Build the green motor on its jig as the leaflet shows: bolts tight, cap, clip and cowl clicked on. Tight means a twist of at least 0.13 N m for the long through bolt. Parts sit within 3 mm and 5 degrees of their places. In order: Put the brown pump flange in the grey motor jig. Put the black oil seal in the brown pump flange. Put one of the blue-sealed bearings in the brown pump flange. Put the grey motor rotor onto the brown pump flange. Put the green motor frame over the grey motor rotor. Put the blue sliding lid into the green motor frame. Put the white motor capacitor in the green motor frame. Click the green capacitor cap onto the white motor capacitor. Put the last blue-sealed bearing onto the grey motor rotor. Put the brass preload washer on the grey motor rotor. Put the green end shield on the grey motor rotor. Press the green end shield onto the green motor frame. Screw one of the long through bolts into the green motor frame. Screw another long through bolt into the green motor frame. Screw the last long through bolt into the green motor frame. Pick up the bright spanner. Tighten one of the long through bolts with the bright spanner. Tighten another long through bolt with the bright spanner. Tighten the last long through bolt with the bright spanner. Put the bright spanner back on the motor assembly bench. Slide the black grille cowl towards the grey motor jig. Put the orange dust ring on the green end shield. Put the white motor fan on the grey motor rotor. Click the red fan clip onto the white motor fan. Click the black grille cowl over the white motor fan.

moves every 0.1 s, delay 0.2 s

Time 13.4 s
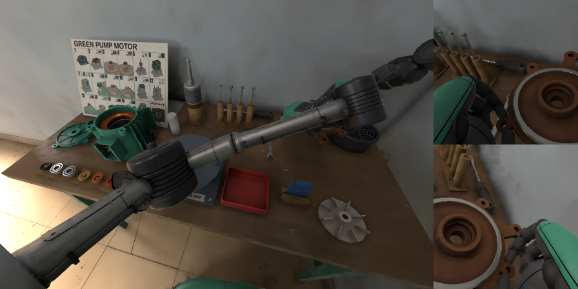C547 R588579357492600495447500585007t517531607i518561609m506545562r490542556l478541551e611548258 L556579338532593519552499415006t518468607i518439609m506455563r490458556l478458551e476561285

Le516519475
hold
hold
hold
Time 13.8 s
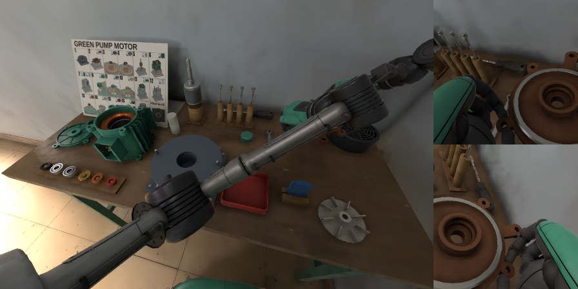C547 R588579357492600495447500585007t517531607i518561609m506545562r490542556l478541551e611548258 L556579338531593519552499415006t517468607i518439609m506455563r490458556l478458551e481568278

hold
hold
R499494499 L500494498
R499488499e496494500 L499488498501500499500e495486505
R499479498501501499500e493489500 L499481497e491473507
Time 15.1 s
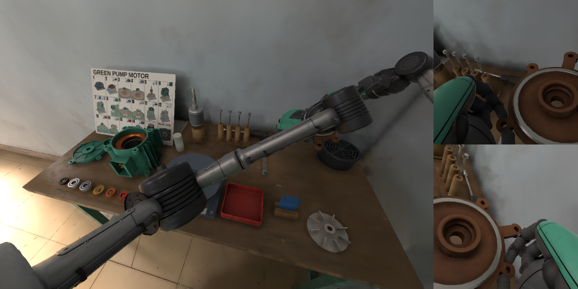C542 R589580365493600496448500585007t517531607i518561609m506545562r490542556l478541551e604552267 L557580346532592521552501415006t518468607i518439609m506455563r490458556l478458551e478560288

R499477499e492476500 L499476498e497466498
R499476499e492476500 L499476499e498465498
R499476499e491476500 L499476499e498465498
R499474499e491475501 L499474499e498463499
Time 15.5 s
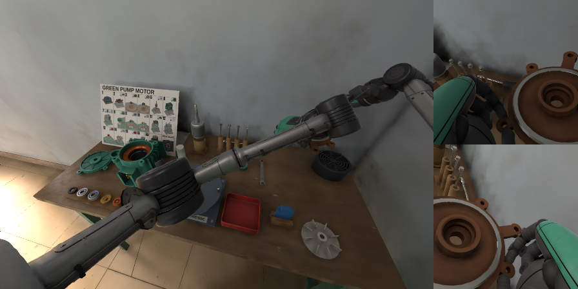C540 R589582369493600496448500585007t517531607i518561609m506545562r490542556l478541551e601553272 L558582351532592520552501415006t518468607i518439609m506455563r490458556l478458551e477557292

R499476499500500500500e491475501 L499476498e498463499
R499475499e491475501 L499476498500500500500e498462499
R499477499e491476501 L499478498499500501500e498462499
R499480499e491478501 L499480499e498463499
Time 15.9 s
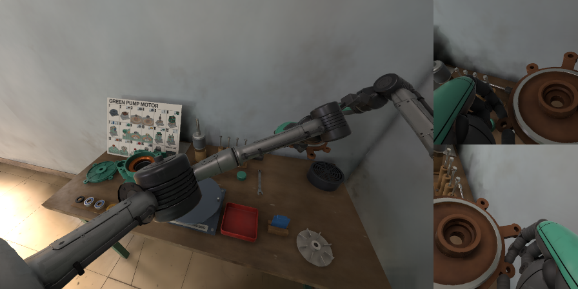C538 R590584373492600496448500585007t517531607i518561609m506545562r490542556l478541551e599555275 L558584355532592521552501415006t518468607i518439609m506455563r490458556l478458551e476556295

R499488499e492484501 L499487499e497469501
Re494494501 L499493499e497479502
L499498499e498491502
Le499498501
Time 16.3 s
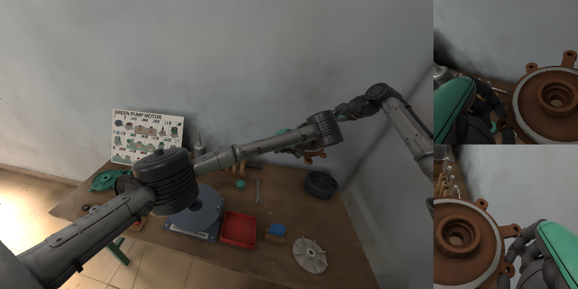C536 R590587376492600496448500585007t517531607i518561609m506545562r490542556l478541551e595557279 L558587358532593520552500415006t518468607i518439609m506455563r490458556l478458551e476551298

R499495499500500500500
L499495498
hold
R499495498 B499502499
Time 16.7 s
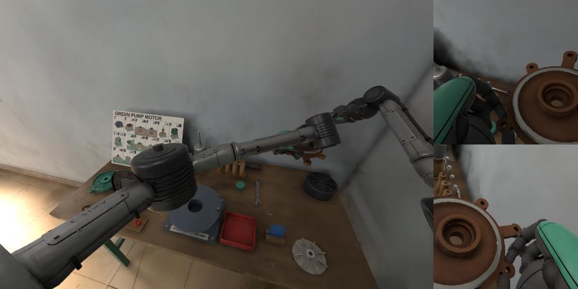C536 R590588376492600495448500585007t517531607i518561609m506545562r490542556l478541551e595557279 L558588358532593520553500415006t518468607i518439609m506455563r490458556l478458551e476550298

B498507495
B495515490
B493523485
B490531480
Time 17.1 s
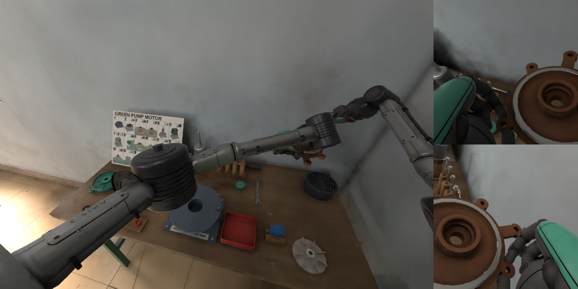C536 R590589376492600495448500585007t517531607i518561609m506545562r490542556l478541551e594557279 L558588358531593520552500415006t518468607i518439609m506455563r490458556l478458551e475550298

B488538475
B486544471
B485549467
B484554464
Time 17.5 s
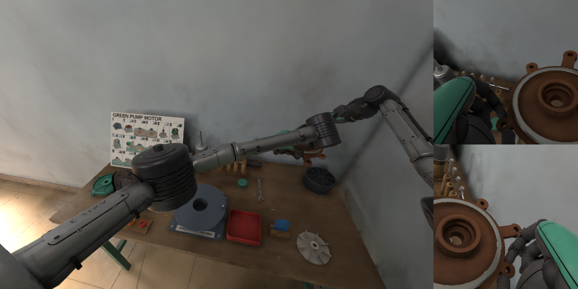C536 R590588376492600495448500585007t517531607i518561609m506545562r490542556l478541551e594557279 L558588358532593520552500415006t518468607i518439609m506455563r490458556l478458551e475550298

B483558462
B482560461
B481561460
B482560461
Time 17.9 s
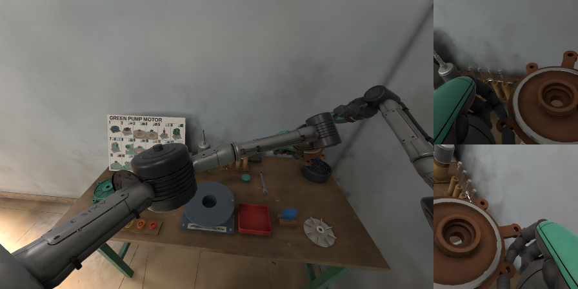C536 R590588376492600495448500585007t517531607i518561609m506545562r490542556l478541551e592557277 L558588358532593520552500415006t518468607i518439609m506455563r490458556l478458551e473550298

B483559462
B483556463
B484552466
B486547469
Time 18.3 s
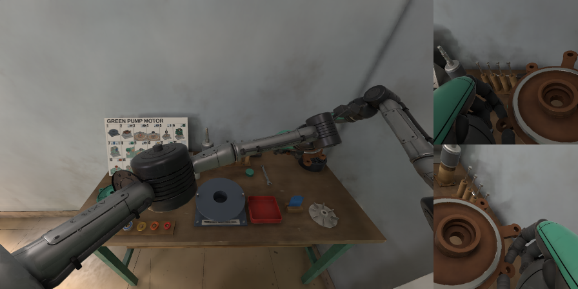C536 R590588376492600496448500585007t517531607i518561609m506545562r490542556l478541551e593557278 L558588358532593520552500415006t518468607i518439609m506455563r490458556l478458551e474550298

B487541473
B489534477
B491526483
B494519488
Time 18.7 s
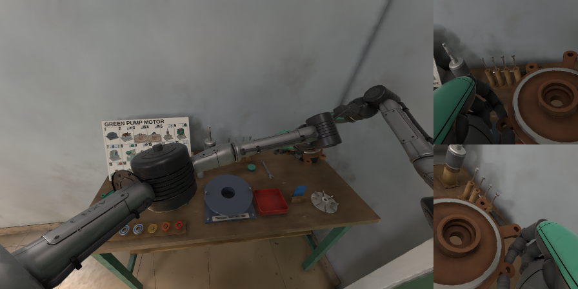C536 R590588376493600495448500585007t517531607i518561609m506545562r490542556l478541551e594557278 L558588358532593520552500415006t518468607i518439609m506455563r490458556l478458551e475550298

B496511493
hold
hold
hold
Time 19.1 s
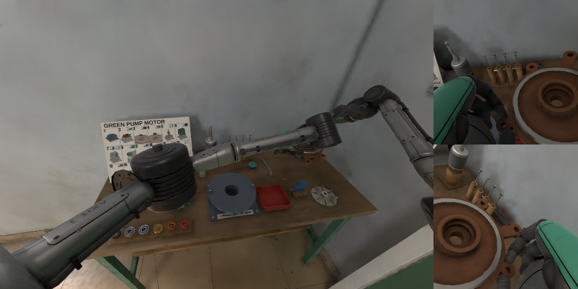C536 R590588376493600495448500585007t517531607i518561609m506545562r490542556l478541551e595557279 L558588358532593520552500415006t518468607i518439609m506455563r490458556l478458551e476550299

R494501492500504500500 L491501497500504500500e485501507
R485505485500508500500 L480505494500508500500e468503513
R478510478500512499500 L469509493500511500500e455510515
R475511476500514499500 L467511492500513500500e451514511
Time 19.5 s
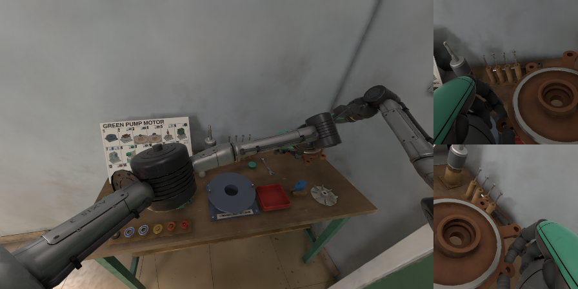C536 R589589376492600496449500586007t517531607i518561609m506545562r490542556l478541551e595558278 L557588357532593519551500414006t518468607i518439609m506455563r490458556l478458551e473550299

R474513473500515500500 L466513493500514500500e449515508
R474513473500515500500 L467513493500515500500t503478486i506524482r500499500e450510505
R474514473500515500500 L468514493500515500500
R474512474500515500500 L469513493500515500500
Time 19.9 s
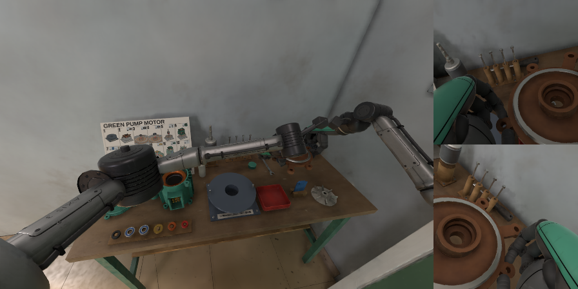C536 R581594367492600497465500594007t517531607i518561609m506545562r490542556l478541551e601570266 L546594355535593514536501407006t518468607i518439609m506455563r490458556l478458551e455555304

R474513474500515500500 L470514493500515500500
R474513474500515500500 L471513494500515500500
R474513474500515500500 L472513494500515500500
R474513474500515500500 L473513494500515500500e464500492
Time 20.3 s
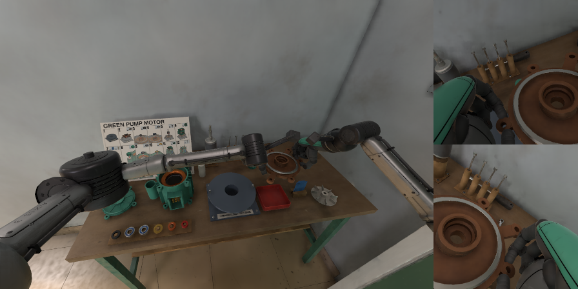C536 R570601356492600499486499599007t517531607i518561609m506545562r490542556l478541551e604577256 L534600352537593506515501401006t517468607i518439609m506455563r490457556l478458551e437559303

R474514474499515500500 L475513494500514500500e467498491
R474514474499515500500 L476512495500514500500e470498491
R475514474500515500500 L477513494500515500500e473499490
R474514474500515500500 L477514494500515500500e475498490
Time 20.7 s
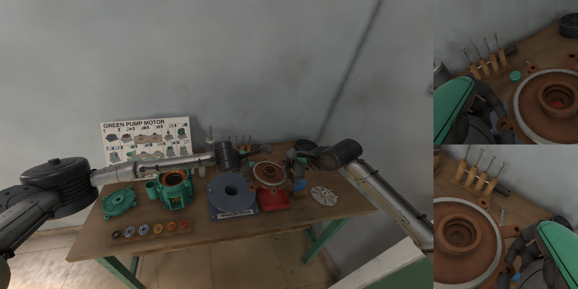C536 R559608345491600501509500600007t517531607i518561609m506545562r490542556l478541551e602584249 L522608349538593498492501400006t517468607i518439609m506455563r490457556l478458551e419560299

R475513475500515500500 L479513493500514500500e478497490
R474514474499515500500 L479514493500514501500e480496491
R474514474500515499500 L481514493500515501500e483496493
R474514474500514499500 L482513493500515500500e485495494
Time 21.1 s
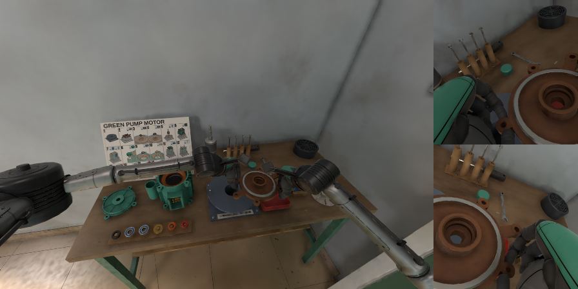C536 R550613336491600503527499596007t517531607i518561609m506545562r490542556l478541551e598589246 L515613347537593491474501404006t517468607i518439609m506455563r490457556l478458551e412559295

R474514474500514500500 L483513493500515500500e487494494
R475515475499514500500 L484514492500514500500e490495495
R478519478499513500500 L486518493500512500500e494499496
R483524483500510500500 L490523494500509500500e498504497
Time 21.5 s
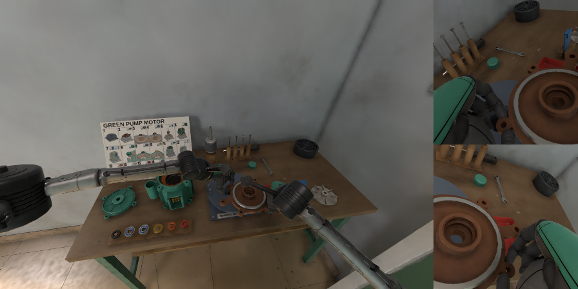C536 R540620326492600505546499589007t517531607i518561609m506545562r490542556l478541551e591595243 L507620343533593483454501411006t517468607i518439609m506455563r490457556l478458551e406558292

R491524490500506500500 L495523497500505500500e502506499
R497521496 L498521498e504507500
R500512499 L500512499e503505500
R500503499
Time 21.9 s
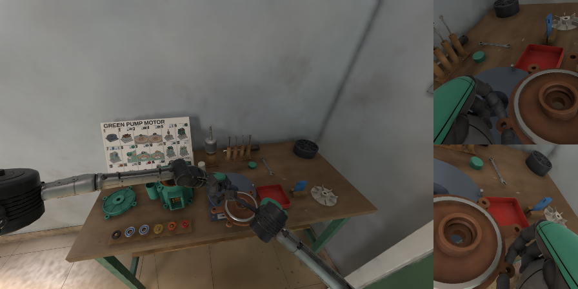C536 R533629319493600506558499582007t517531607i518561609m506545562r490542556l478541551e584600240 L503629341531593479442501418006t517468607i518439609m506455563r490457556l478458551e405559291

hold
hold
hold
hold
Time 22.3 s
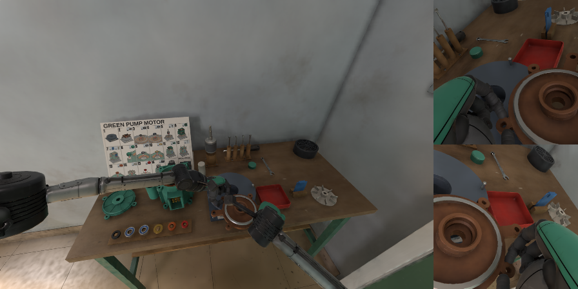C536 R533633319493600505558500582007t517531607i518561609m506545562r490542556l478541551e584600239 L503633341531593479442500418006t517468607i518439609m506455563r490457556l478458551e405560291

L500497500
R501498500 L500497501
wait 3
R498498513 L497498513
R496498526500499499500 L495499526
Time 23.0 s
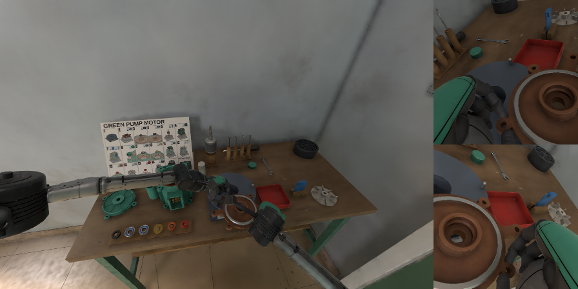C536 R533633319493600505558500582007t517531607i518561609m506545562r490542556l478541551e584600239 L503633341531593479442500418006t517468607i518439609m506455563r490457556l478458551e405560291

R494497536 L494499536500499499500
R494498536 L494499536
R493498536 L494498536
R493498535 L494498535501499500500
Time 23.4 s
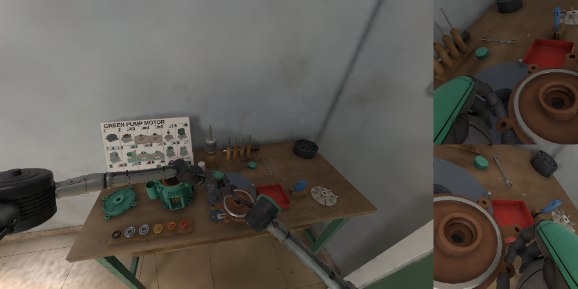C536 R531634330494600505557499582007t517531607i518561609m506545562r490542556l478541551e578600247 L501634352532592479443501418006t517468607i518439609m506455563r490457556l478458551e410561294

R494497534 L494499534
R495498533501499499500 L494499532500499499500
R496502525 L496503524
R497505515 L497507514501499500500
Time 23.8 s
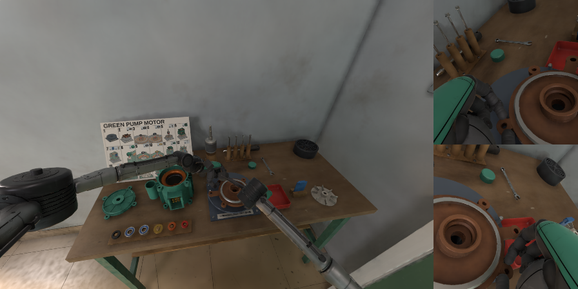C536 R529634343494600505557500582007t518531608i518560609m506545562r490542556l478541551e573598255 L499634364532592479443501418006t517468607i518439609m506455563r490457556l478458551e416563296

R498504505 L499505505
hold
hold
hold
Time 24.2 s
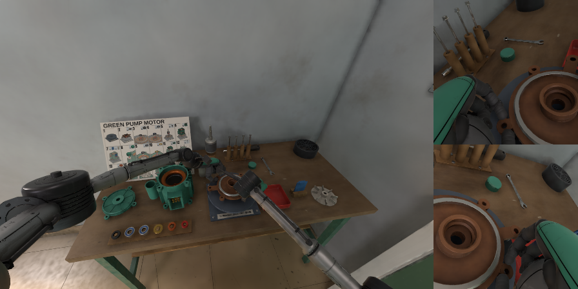C536 R528637350495600505556499583007t518531608i518560609m506545562r490542556l478541551e569597259 L498637371533592479444501417006t517468607i518439609m506455563r490457556l478458551e422566297

hold
R500498500500500500500 L500499499
R500500499499500500500 L500501499499500500500
R500501499 L500503498
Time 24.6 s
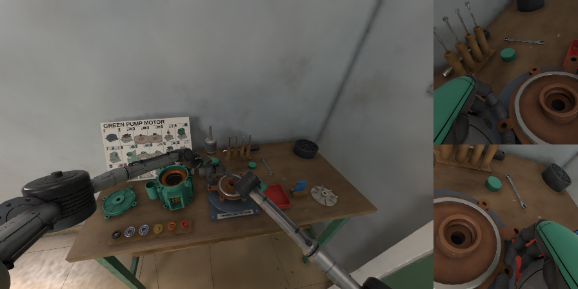C536 R528637350495600505556499583007t518531608i518560609m506545562r490542556l478541551e569597259 L498637372533592480444502417006t517468607i518439609m506455563r490457556l478458551e422566297

R500501499499500499500 L500503498499499499500
R500497499500500500500 L500497500500500500500
L500494501
hold
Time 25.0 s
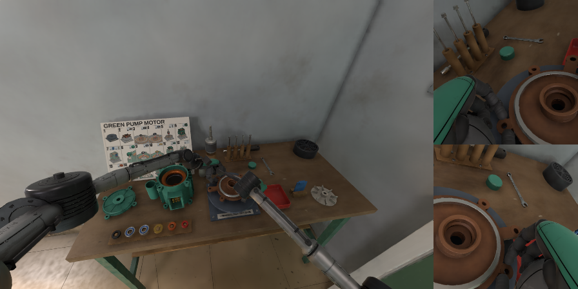C536 R528638350495600504556500583007t518531608i518560609m506545562r490542556l478541551e569597260 L498639371533592478444501417006t517468607i518439609m506455563r490457556l478458551e423567297

hold
hold
hold
hold
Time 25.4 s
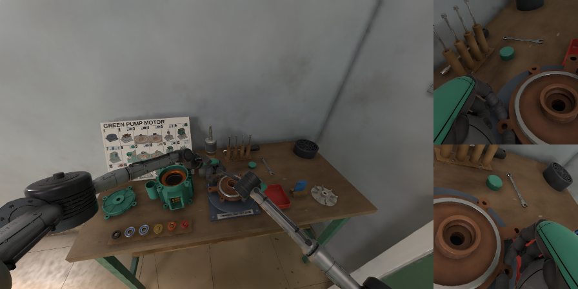C536 R528637350495600504556499583007t518531608i518560609m506545562r490542556l478541551e569597259 L498638372533592479444501417006t517469608i518440609m506455563r490457556l478458551e423566297

R499500499 L500499499
R499502499 L500502499
R499503499 L500504499
R499502499500500499500 L500504499
R499502499 L499503499500499500500
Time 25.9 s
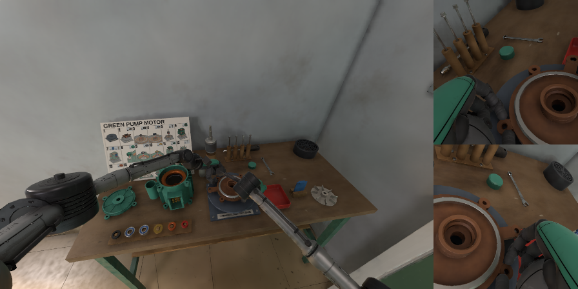C536 R528639350495600504556500583007t518531608i518560609m506545562r490542556l478541551e569597259 L497639371533592479444501417006t517469608i518440609m506455563r490457556l478458551e423567297

R499502499 L499503499
R499503499499500500500 L499503499499500499500
R499503499 L499504498
R499502499 L499504498
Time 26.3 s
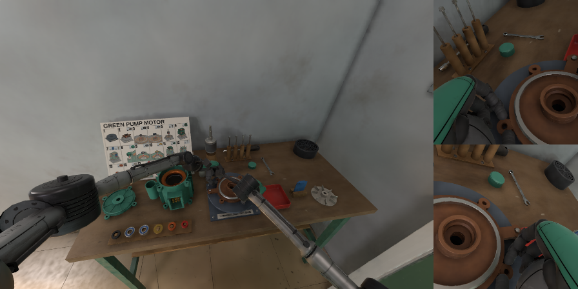C536 R528641350495600503556500583007t518531608i518560609m506545562r490542556l478541551e568597259 L497642371533592478444501417006t517469608i518440609m506455563r490457556l478458551e424569296

R500497499 L500495499
hold
hold
hold
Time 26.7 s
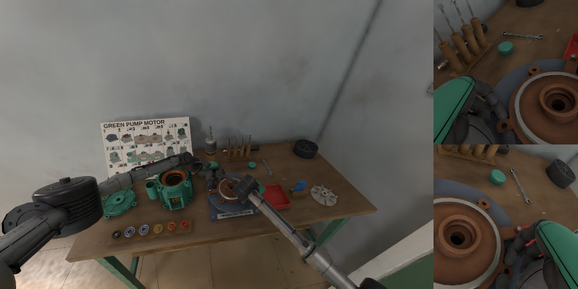C536 R528641350495600503556500583007t518531608i518560609m506545562r490542556l478541551e568597259 L497642371534591478444500417006t517469608i518440609m506455563r490457556l478458551e425569296

L500497499
hold
R499498499 L500498499
R499500499 L500500499
R499502499 L499502498500499500500
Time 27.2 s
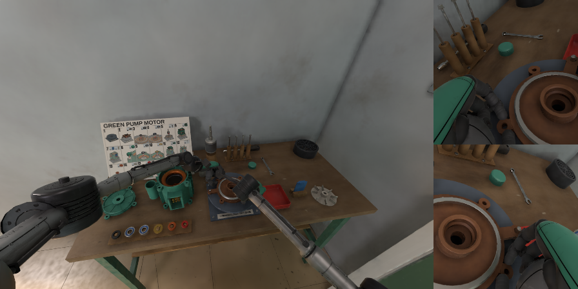C536 R528641350495600503556500583007t518531608i518560609m506545562r490542556l478541551e568597259 L497642371534591478444500417006t517469608i518440609m506455563r490457556l478458551e425569296

R500497499 L500496499500500500500
hold
L500496500
hold
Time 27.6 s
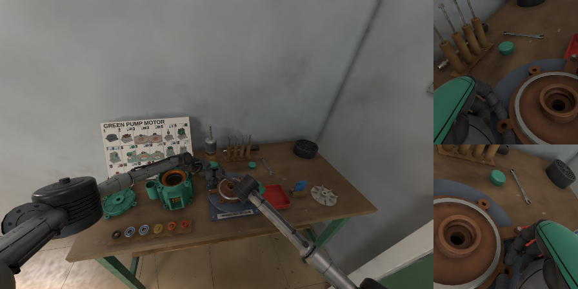C536 R528641350495600503556500583007t518531608i518560609m506545562r490542556l478541551e568597259 L497642371534591477444500417006t517469608i518440609m506455563r490457556l478458551e425569296

hold
hold
R499498499 L500498499501499501500
R499499499
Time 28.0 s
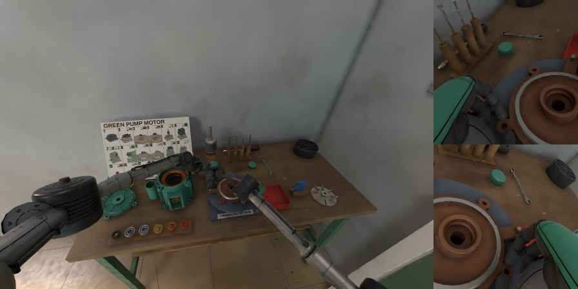C536 R528641350495600503556500583007t518531608i518560609m506545562r490542556l478541551e568597259 L497642371534591477444500417006t517469608i518440609m506455563r490457556l478458551e425569296

L500498499
hold
hold
hold
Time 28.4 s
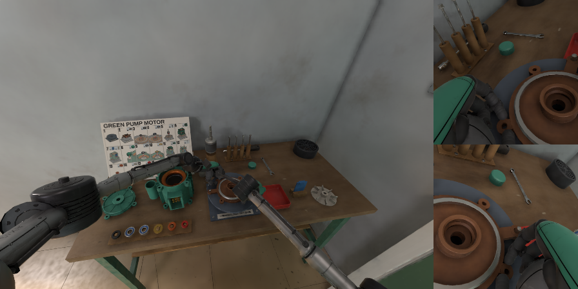C536 R527641350495600503556500583007t518531608i518560609m506545562r490542556l478541551e568597259 L497642371533592478445500417006t517469608i518439609m506455563r490457556l478458551e424569296

R500497499
hold
hold
hold
R500497499
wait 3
R500499499t501518490i504483488r500501500 L500499499t502483491i504518488
Rt500506497i501494497r500501500 L500499499500500500500t500495498i501506497
Rt500499500i500501500r500499500 Lt500501500i500499500
Rt500498500r500499500 Lt500502500
Rt500497500i500502500 Lt501502500i500498500
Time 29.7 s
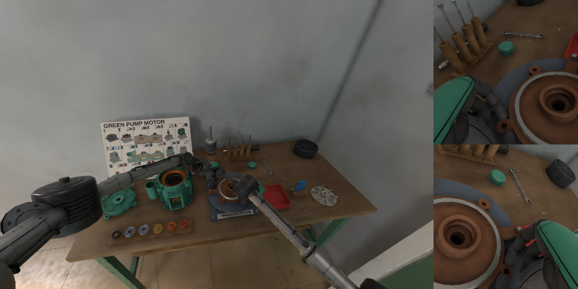C536 R528641350495600503556500583007t518531608i518560609m506545562r490543556l478541551e568598259 L497642371533592478445500417006t517469608i518439609m506455563r490457556l478458551e425569296

Rt500497500i499503500 L499501500500500500500t500503500i499497500
Rt500495499i499507499m500499502r500500502l500499501 Lt500506500i499492499m500501502r500501502l500501501
Rt499494499i499509499m500499506r500500504l500499503 Lt499507500i499491499m500501506r500503503l500502504
Rt499496499r500499503l501497504 Lt499504499i499494499m500502507r500503505l500501503
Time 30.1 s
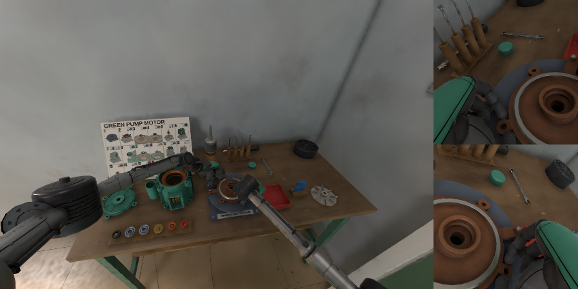C536 R528641350495600503556500583012t518527608i518563609m506545562r490542556l478541551e568598259 L497642371533592478444501417011t517472608i517436610m506455563r490457556l478458551e425569297

Rm500500506r500499506l501499505 Lt500501499i500498499m500501507r500501506l501501505
Rm500500506 Lm500500505
Ri500499500m500500505r500500504l501500503 Lm500499504r500500502l500500503
Rt500501500r500500502l500500502 Lr500500502l500500502
